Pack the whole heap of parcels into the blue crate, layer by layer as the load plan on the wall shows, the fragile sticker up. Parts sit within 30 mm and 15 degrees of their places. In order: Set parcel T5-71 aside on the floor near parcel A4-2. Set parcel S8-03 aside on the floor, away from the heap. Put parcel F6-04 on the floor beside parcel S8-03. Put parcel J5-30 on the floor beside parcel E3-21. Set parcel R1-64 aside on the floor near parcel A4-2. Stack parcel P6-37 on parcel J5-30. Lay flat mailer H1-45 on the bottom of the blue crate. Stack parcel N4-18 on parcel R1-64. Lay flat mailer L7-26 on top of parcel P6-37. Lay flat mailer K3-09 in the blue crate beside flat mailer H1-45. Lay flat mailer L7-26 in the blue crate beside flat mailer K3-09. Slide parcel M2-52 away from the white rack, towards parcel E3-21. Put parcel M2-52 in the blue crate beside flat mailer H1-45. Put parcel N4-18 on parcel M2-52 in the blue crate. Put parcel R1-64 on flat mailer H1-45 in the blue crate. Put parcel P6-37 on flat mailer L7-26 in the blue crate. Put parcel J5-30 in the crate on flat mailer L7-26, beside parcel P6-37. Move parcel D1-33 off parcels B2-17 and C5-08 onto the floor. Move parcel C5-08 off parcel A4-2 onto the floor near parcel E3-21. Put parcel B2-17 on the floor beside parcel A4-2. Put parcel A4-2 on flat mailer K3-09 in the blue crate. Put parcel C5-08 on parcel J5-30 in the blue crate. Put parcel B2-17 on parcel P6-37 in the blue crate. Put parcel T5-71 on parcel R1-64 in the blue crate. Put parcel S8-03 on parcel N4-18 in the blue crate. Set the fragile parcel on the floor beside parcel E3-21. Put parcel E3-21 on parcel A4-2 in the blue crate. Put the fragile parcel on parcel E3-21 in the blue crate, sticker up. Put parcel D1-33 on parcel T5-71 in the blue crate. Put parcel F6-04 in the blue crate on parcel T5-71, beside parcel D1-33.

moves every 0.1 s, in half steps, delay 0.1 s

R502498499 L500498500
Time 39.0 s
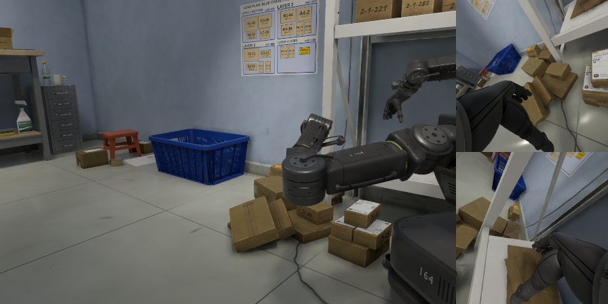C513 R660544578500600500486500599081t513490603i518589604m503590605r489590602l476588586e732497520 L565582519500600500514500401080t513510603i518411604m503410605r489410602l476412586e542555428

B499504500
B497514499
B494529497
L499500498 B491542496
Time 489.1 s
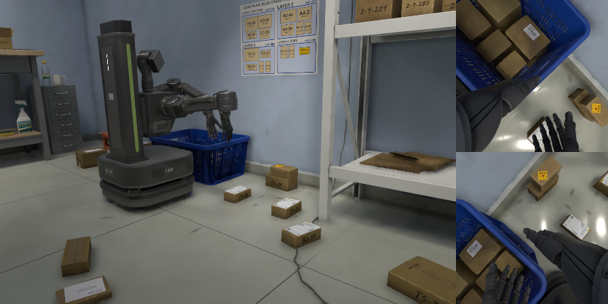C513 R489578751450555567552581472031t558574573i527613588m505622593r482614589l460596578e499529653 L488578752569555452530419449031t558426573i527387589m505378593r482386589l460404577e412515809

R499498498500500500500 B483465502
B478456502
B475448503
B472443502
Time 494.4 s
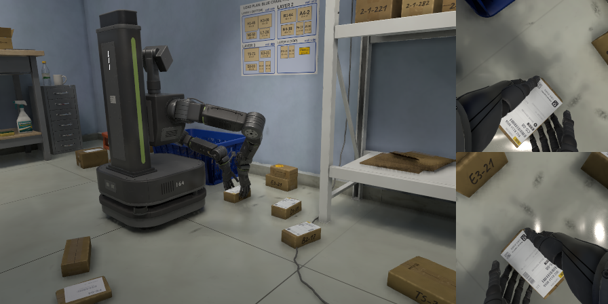C513 R511646694448556565553580473022t556575572i526606594m505614599r483607595l463590583e527553617 L511646695570556455532420449024t557426573i527393593m505385599r483391594l462409581e426584738

R496484506i500499501m500498501r500498501 L505482496m500505502r500505503l500504502
R496466506m500497502 L503466497i499504502l501504502
R495440504m500496503r500496502 L504438494m500505503r501505503
R495416504i499497502r500495503l500498502 L504416494r501505503l501503502
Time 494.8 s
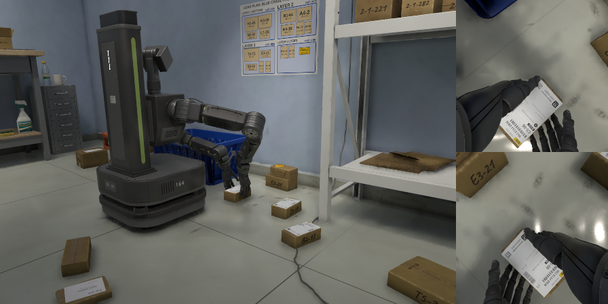C513 R511644694448556565553580473024t557574572i527607593m505615598r483608594l462591581e527552616 L511644695570556455532420449023t558426573i526394594m505387599r483393594l462410582e426584739

R495394504i499496502m500495503l500497502 L504394494
R495384504m500495504r501495503 L504384494e519440538
R493378504i500496502m500495504r501495503l501496502 L504378494r501505503e526424540
R493378504m500495503r501494503 L504376494m499504503e529402543
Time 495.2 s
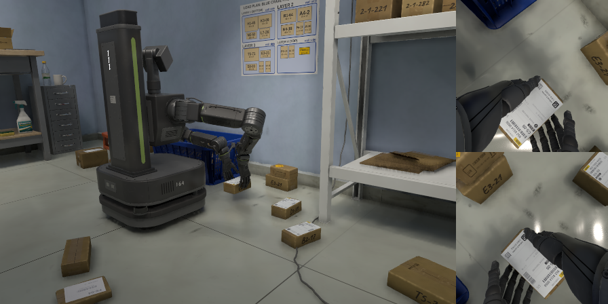C513 R511631694449556565554580473024t557574572i526606594m505614599r483607594l462590582e526546610 L511631695570556455532420449022t558426573i526395594m505387599r483393595l462411583e427578743

R493372504i500496503m500494503r501494504l501497502 L504370494i500502502e534382539
R491368505 L504366494r500506504e533366535
R491364505 L504362494e529360528
R491362505 L503362495m500505503e522362520
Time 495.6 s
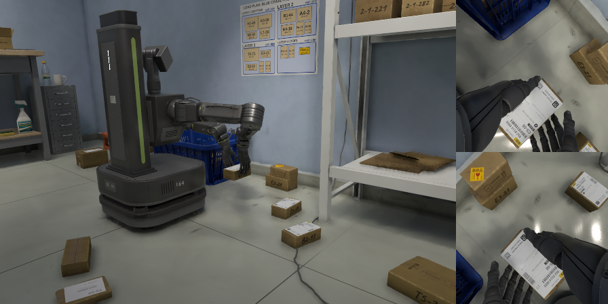C513 R511612694449557565554580473023t557574572i527605594m505613600r483607595l462589582e525540603 L511612695570556456532420449023t558426573i526394595m505387600r483393595l462410583e432562749

R490362508m499494503 L501362496e511368515
R486370515i499496502e496474489 L499370503i500503502r501507504e501380515
R477390533r500494504e506464519 L488388521m500506503e482388523
R466414556e518468549 L479414543e462416538
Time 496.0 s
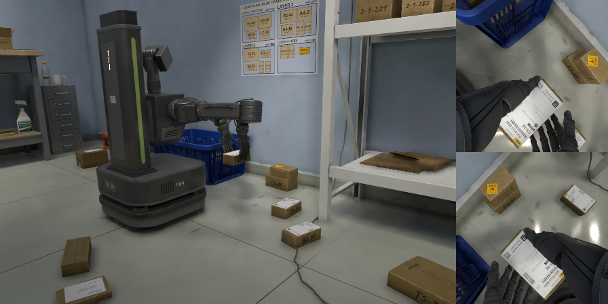C513 R511591695449557565554580473023t557574572i527605595m505613599r483607595l462589583e523535599 L511591695570556456532420449023t558426573i526394595m505387600r483393595l462410583e434541753

R452442582e529464585 L465440571i499504501m499506503e440444554
R441462602m500494504r501493504l501497502 L453462592r501507504
R434478617 L447478606
R432484624 L443484612
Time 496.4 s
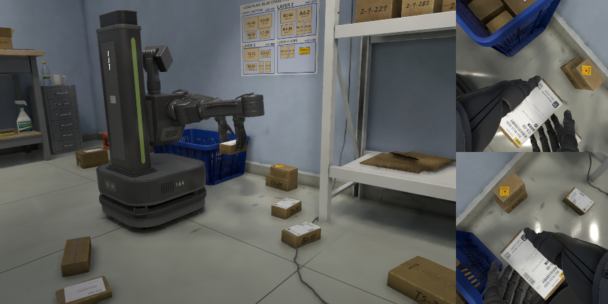C513 R506581704449557564554580473023t557574572i526605594m504613599r483607595l462589583e526530609 L506581705570557456532420449022t558426573i526395594m505387599r483393595l462411583e427530760

R431486627r501493503 L441486615r501508504
R429488627e501478647 L442488617m499506504
R429488627505502503500e490476645 L442488617r500508504
R428488625e480480642 L442488617i499502502
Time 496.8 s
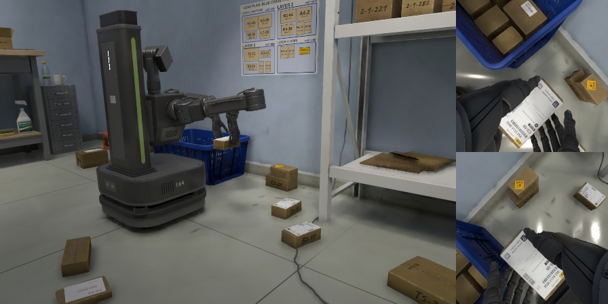C513 R497579723448557564554580473022t557574572i526605595m505612600r483606595l462589583e529526630 L497579723569557455532420449022t558426573i526395594m505387600r483394595l462411583e412529770

R428488625i499497502 L441488615
R428486625i499498502 L441488615
R429488627 L441488615497502497500i500503502
R429486627 L442488617e405508517
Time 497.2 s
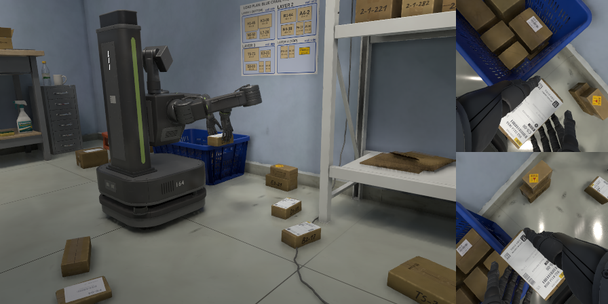C513 R488577741449557564554580473022t557574572i526605595m505612600r483606595l462589583e526523651 L487577742569557455532420449022t558426573i526395594m504387600r483394595l462411583e396530777

R429488627r501494504 L441488615e407506512
R429488627 L441488615e416504507
R429488627i500497501 L441488615r501507504
R430486625 L441488615
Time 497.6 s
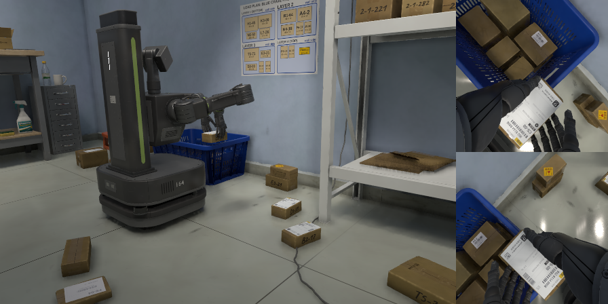C513 R479576760449557564554580473023t557574572i526605595m504612600r483606595l462589583e517523670 L478576760569557454532420449022t558426573i526395594m504387600r483394595l462411583e381531779

R431486620 L445488611
R436488612 L448488602m500507504
R446490592r501493504 L460490581l500501501
R460492568 L472492556
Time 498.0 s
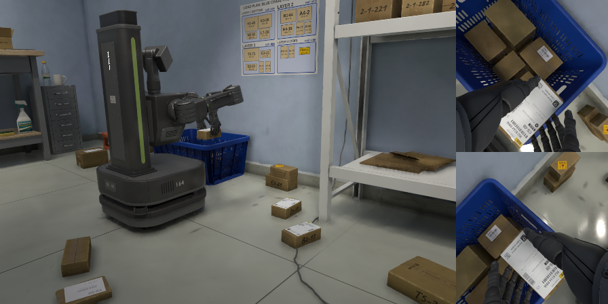C513 R469574778449557564554580472022t557574572i526605594m504612600r483606595l462589583e505524686 L469574778569556454532420449022t558426573i526395594m505387600r483394595l463411583e371532779

R474494541505502503500 L485494530
R482496523
Rr502493504 Li499503503r500508505
Rm501495503
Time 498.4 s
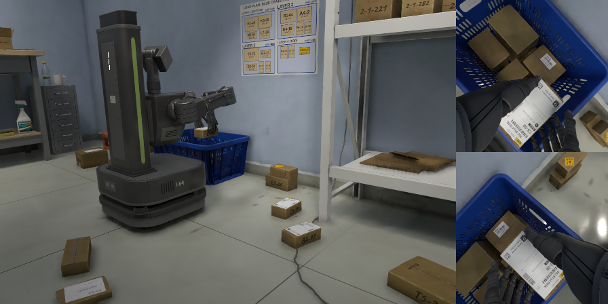C513 R465574786449557565554580472022t557574572i526605595m504612600r483606595l462589583e497526693 L464574786569556454532420449022t558426573i527395594m505387600r483394595l462411583e367533779

Ri500498502
Li499503502
R493500504r501493504 L506502492i499502501l500501500
R495516504l500498501e503532503 L508516491m499507503
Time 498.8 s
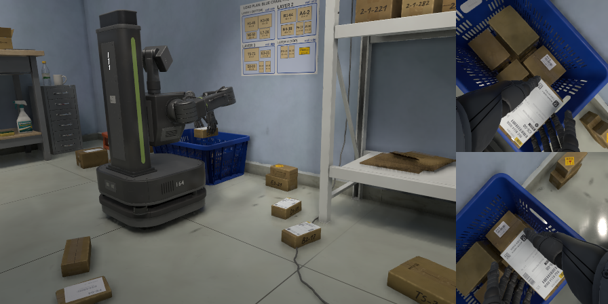C513 R465574786449557565554580472022t557574572i526605595m505612600r483606595l463589583e497526693 L464573787569557455532420449022t558426573i526395595m505387600r483394596l462411583e367533779

R495536504i500498501m500494502e505548503 L508536493i499503501
R495560504e504564505 L508562493r500508504
R495582504e501578504 L506582494m499507504e503532503
R493600504m500495503e499584503 L506602492i499503501e504538499
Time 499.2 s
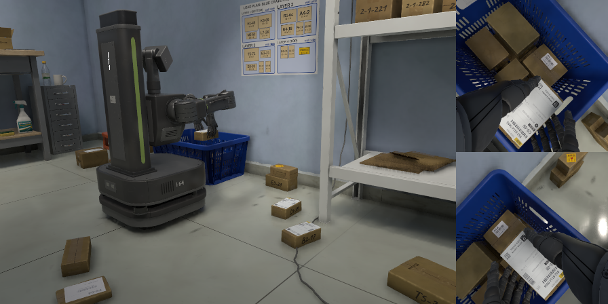C513 R465580786449557565554580472022t557574572i527605595m505612599r483606595l462589583e498530693 L464580787569557455532420449022t558426573i526395595m505388600r483394596l462411583e367534779

R493614504e494594502 L506614492m499506504r501508504e508540497
R492622503e488594502 L506622492
R492622503e483590499 L506622492
R492608503i499498501 L505608490i500503502
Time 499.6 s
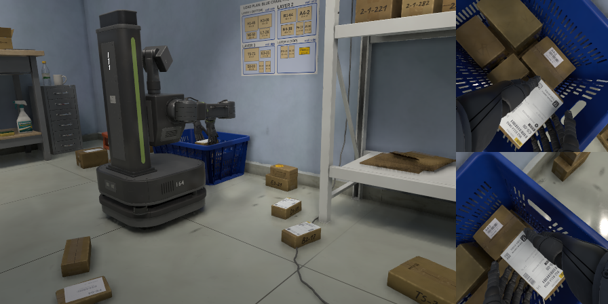C513 R465597786449557565554580473022t557574572i527605595m505612599r483606595l462589583e497543693 L465597787569556454532420449022t558426573i526395594m504388600r483394595l462411583e368540779

R492592503m500495504 L503592491
R492572503e482554498 L504572492
R492558503r501492504e482552498 L506560492
R493548504i500498501m500495503e482550496 L506548492
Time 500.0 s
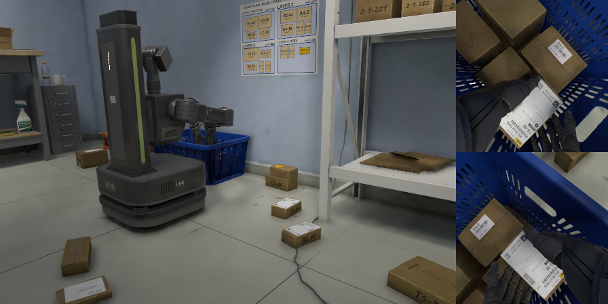C513 R465611786449557565554580473022t557574572i526605595m505612600r483606595l462589583e495553693 L464611787569556454531420449022t558426573i526395594m505388600r483394595l462411583e370546779

R493538504e483536499 L506538492
R493524504 Ll501501501
Rl501498501 L506512492
hold
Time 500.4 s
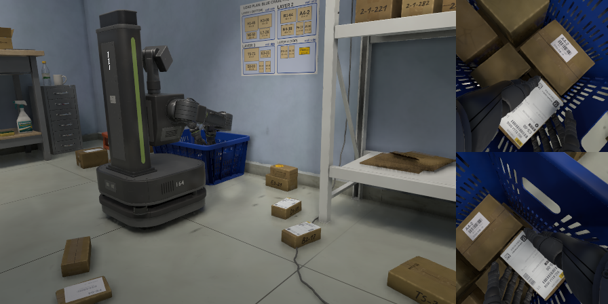C513 R465617786449557565554580473022t557574572i526605595m505612600r483606595l462589583e493559693 L464617787569556455532420449022t558426573i526395594m505388600r483394596l463411583e372549779

hold
Rr501493504 Li499502502
Ri500499500 Lm500506504
Ri501503498m500499500r501497502l500501500 Li500499500m500502502r500503502l499497498
R494498502m500500499r501497502l500502499 L506496494i500498499m500502501
R496498501i501504498m500501499r500498502l500502499 L504496494i500497498m499500500r499501501l499496497
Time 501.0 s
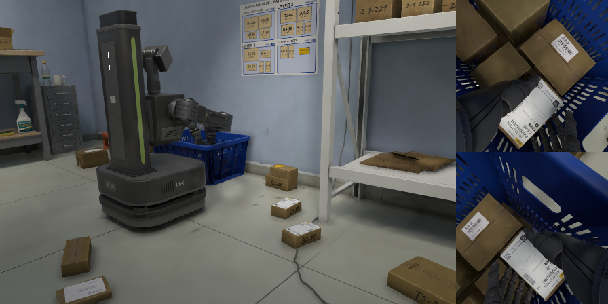C513 R465617786449557565554580473023t557574572i526605594m505613600r483606595l462590582e493559693 L464617787569556455532420449023t558426573i526394594m505387600r483394595l463410583e372549778

R499498498i500504497m500504498r500501500l499504498 L501496497i501496497m499498499r499499499l499496497
R503498497i500502498m500503499r500500501l499503498 L500498500m499498499l499498498
R505498496i500504497m500506496r500503497l499504497 L498498501i501495496m500495496r499496497l499497498
R505496496m500504496r500504497 L497496503m500495495r499496497
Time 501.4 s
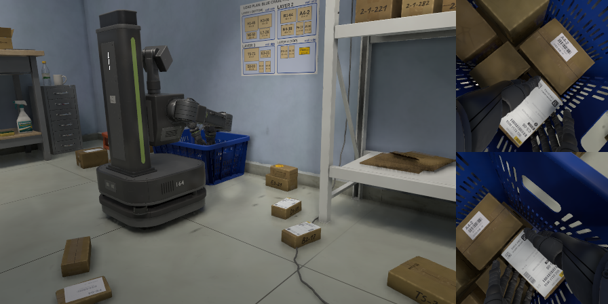C513 R465617786449556565553580473027t557574572i527610591m505617597r483609594l462594580e493559693 L465617787569556454531419449027t558426573i527390591m504384598r482391593l461406579e372549778

R503488497r499505496l499501498 L496488501i500498498r499495496
R501476497r499503497l499500499 L496476501r500497498
R501454497 L498454501
R500432500 L500432500
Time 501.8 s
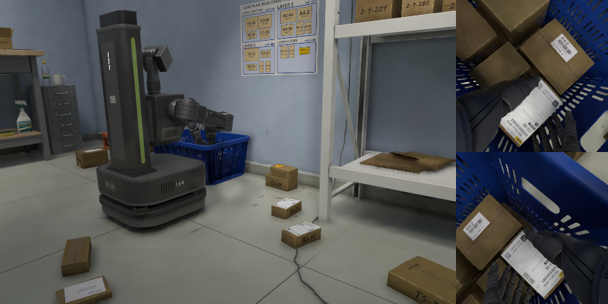C513 R465616786449555566553581474031t557574572i527613589m505621593r482614590l461596578e494559692 L464616787570555454531419450030t558426573i527387589m504379593r481386589l461404578e371549778

R500414500 L502414499
R500402500 L501402497
R499398498 L499396498
R499392498 L499392498
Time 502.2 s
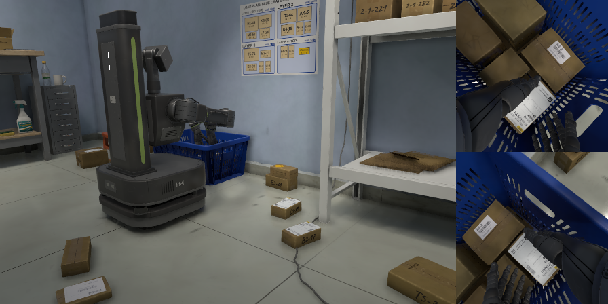C513 R465605786449555566553581474031t557574572i527613589m505621593r482614589l460596577e497553692 L464605787570555454531419450031t558426573i527387589m504379593r482386589l461404578e369544779

R501384496 L501384496
R505378490e519424494 L505380490e497454499
R517390469502500499500e537424479 L517390469501500497500e504458501
R531410443504500499500e558422453 L531410443503502497500e515462501
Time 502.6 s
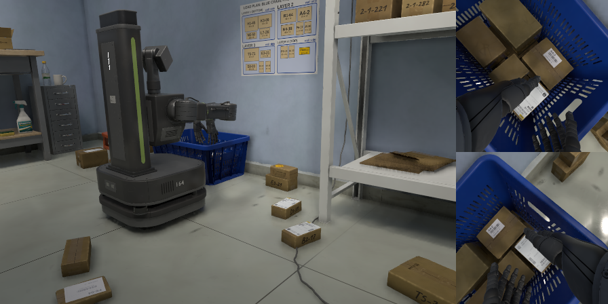C513 R466588785449555566553581474031t557574572i527613589m505621593r482614589l460596577e499544692 L464588787570555454531419450031t558426573i527387589m504379593r482386589l461404578e367538779

R548440412505500496500e580438425 L548440412504502494500e532470502
R562464389505500496500e591452402 L560464389506502494500
R569480373504500494500e594472384 L567480374506500494500
R571486366506498494500 L572484368506500494500
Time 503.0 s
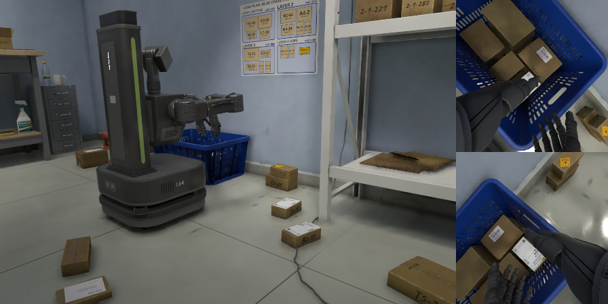C513 R472576775450554568554580475031t557574572i527613589m505621593r482614589l460596577e510533683 L470576776571554455529420448031t558426573i527387589m504379593r482386589l461404578e371533779

R572490364506498494500 L573488366506500494500
R574490363506498494500 L573488366506500494500
R574492363506500494500 L573488366506500494500
R574492363506500494500 L573488366506500494500
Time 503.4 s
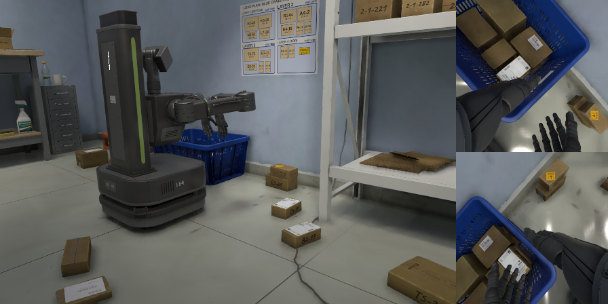C513 R483574755452553569557579478031t557574572i527613589m505621593r482614589l460596577e523531663 L481575756573554457527421445031t558426573i527387589m504379593r482386590l461404578e383530779

R574492363504500494500 L573488366506502494500
R574492363504498494500e523500336 L573488366508502491500
R574492363504498494500 L573488366508500491500
R572492364506498494500 L573490366508500491500e623482440
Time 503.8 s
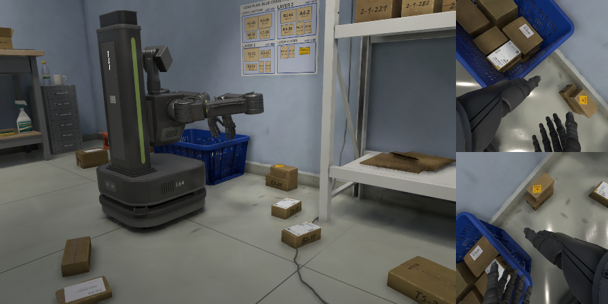C513 R494573734454553571559578481031t557574572i527613589m505621593r482614589l460596577e529531639 L493573735574553459524422442031t558426573i527387589m504379593r482386590l461404578e401528775

R572490364506500494500 L573490366506500494500
R573492366506500494500 L571490366506500494500e617466416
R572492368506500492500 L568490370506500494500e610460406
R567492378 L563490380506500494500e595464407
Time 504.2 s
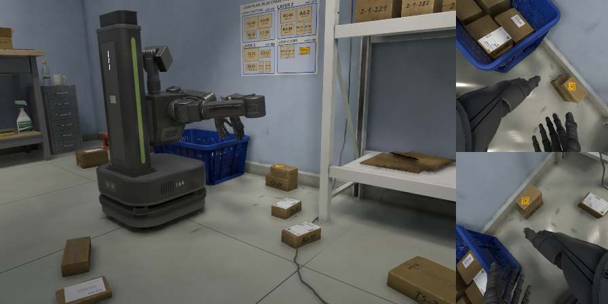C513 R506571713455551573562577484031t557574572i527613589m505621593r482614589l460596577e528532612 L504572715576552461521424439031t558426573i527387589m504379593r482386590l461404578e420525765

R551494401504500494500 L552492402504500494500e576482419
R537494428 L538492430503500495500e553504444
R521496457 L520496459e530510469
Le515512487
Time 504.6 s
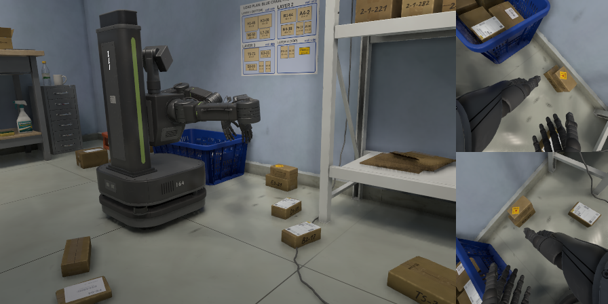C513 R515570697457551575564575486031t557574572i527613589m505621593r482614589l460596577e520535593 L513570699577551463519425437031t558426573i527387589m504379593r482386590l461404578e433521752

hold
L501498497
hold
hold
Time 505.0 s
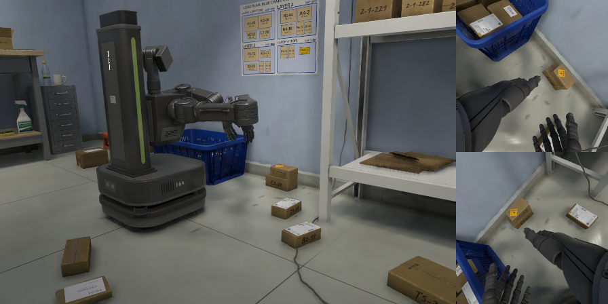C513 R516570694457551575564575486031t557574572i527613589m505621593r482614589l460596577e518535590 L514570696578551463519425437031t558426573i527387589m504379593r482386590l461404578e435522750

L498498501
B499495498
B497487495
B494476492
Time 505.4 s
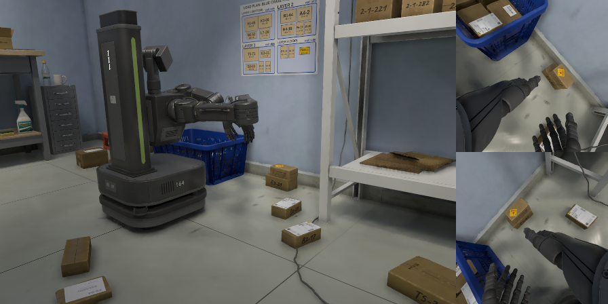C513 R517570693457551575565575486031t557574572i527613589m505621593r482614589l460596577e518535589 L515570695578550462518424437031t558426573i527387589m504379593r482386590l461404578e435522750

B492467489
B490459486
B488453483
B486446481
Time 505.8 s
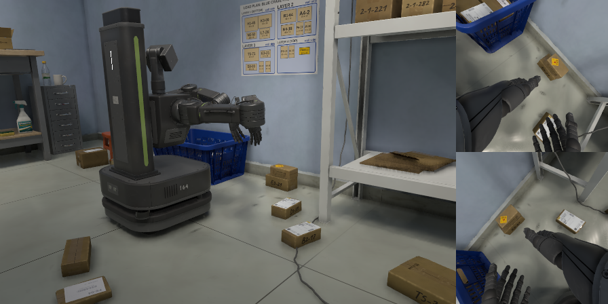C513 R526570676460551576564575483031t557574572i527613589m505621593r482614589l460596577e523535575 L525570678576550460516425436031t558426573i527387589m504379593r482386590l461404578e445522738

B485440479
B483435478
B482433476
R498498501 B482431475
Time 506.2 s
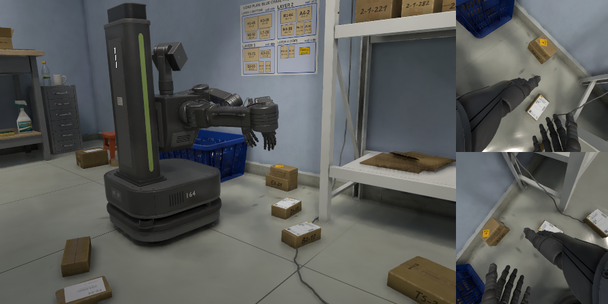C513 R542570646465551579563575480031t557574572i527613589m505621593r482614589l460596577e532535546 L540570648574551455512425435031t558426573i527387589m504379593r482386590l461404578e464522713

B482430475
B482431476
B483433477
B484437478
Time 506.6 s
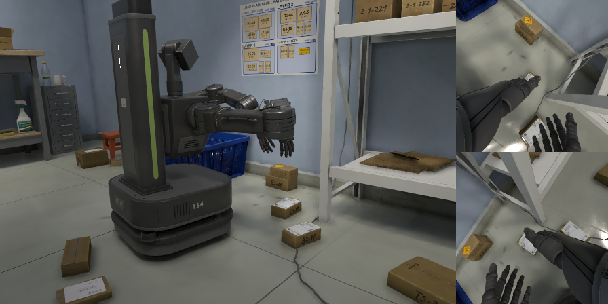C513 R556570611470551581561575475031t557574572i527613589m505621593r482614589l460596577e539535512 L555570613570551450508425435031t558426573i527387589m504379593r482386590l461404578e483522683

B485441479
B486446481
B488453483
B490461486
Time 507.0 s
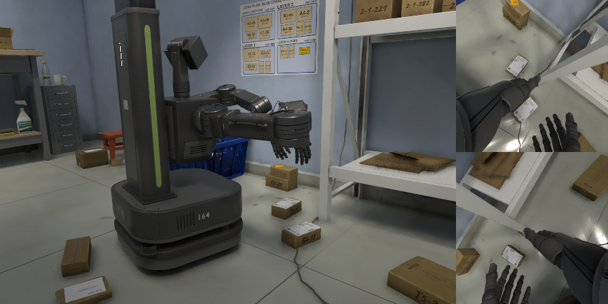C513 R567570581475551583560575472031t557574572i527613589m505621593r482614589l460596577e544535482 L565570583567551446504425434031t558426573i527387589m504379593r482386590l461404578e499522657

B492469489
B494477492
B497487496
hold
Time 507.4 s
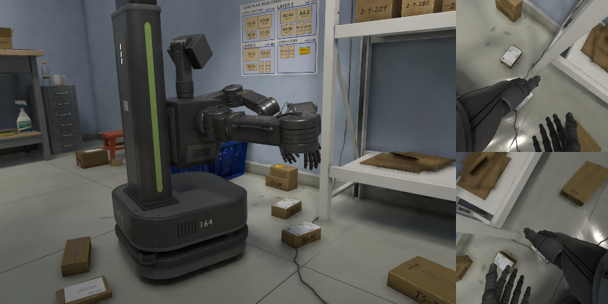C513 R571570565478551583559575470031t557574572i527613589m505621593r482614589l460596577e546535465 L570570567566551444502425434031t558426573i527387589m504379593r482386590l461404578e506522641

hold
hold
hold
R500524506 L500524506
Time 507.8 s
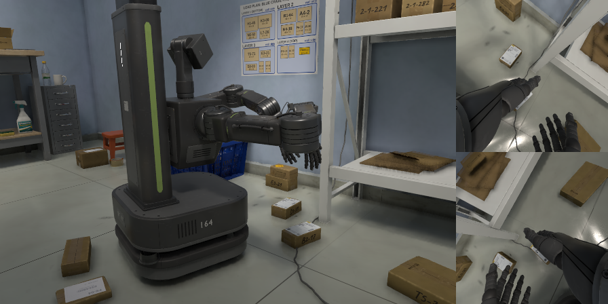C513 R571570565478551583559575470031t557574572i527613589m505621593r482614589l460596577e546535464 L570570567566550444502425434031t558426573i527387589m504379593r482386590l461404578e507522640

R502548512 L502548512e503540509
R503570514 L503570514e504558511
R502580512 L501580510502500499500e505572509
R500596506 L500596506e506588504
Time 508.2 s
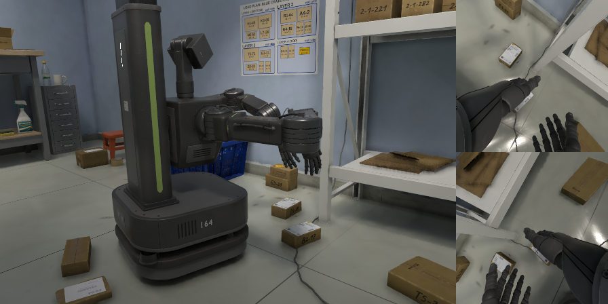C513 R572577567478551583559575470031t557574572i527613589m505621593r482614589l460596577e547536465 L570577569566550444502425434031t558426573i527387589m504379593r482386590l461404578e507526641

R499612503 L499612504e500608500
R498626501 L498628501e495628497
R499634498 L498634501500500500500e487636494
R497636499 L496638501e480634490
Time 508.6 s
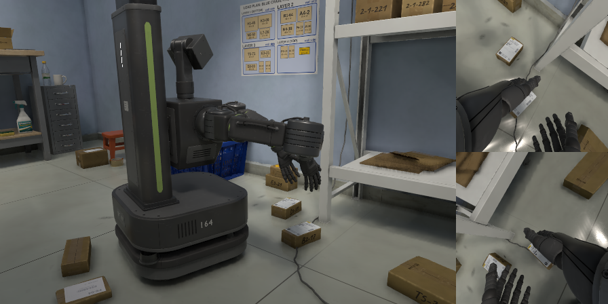C513 R572594568478551583559575470031t557574572i527613589m505621593r482614589l460596577e549539466 L571594569565551444502425434031t558426573i527387589m504379593r482386590l461404578e508541642

R497638499 L496640501e473630484
R497634499 L496636499e468624479
R497626499 L497626499e462618475
R497600499 L497602499e465596476
